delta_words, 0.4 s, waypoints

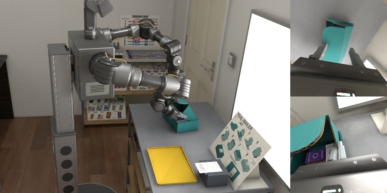R 285 913 1681, 83 49 28, 30 3 -95, 2. L 237 797 1813, 16 98 7, 95 -17 26, 70. Base. Camera 1821, 2 43 90, 100 -5 0

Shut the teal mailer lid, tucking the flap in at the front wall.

R right 0 tipaway 0 close 2 L right 12 down 45 near 8 tipnear 3 ccw 5 tipleft 5 B500500500
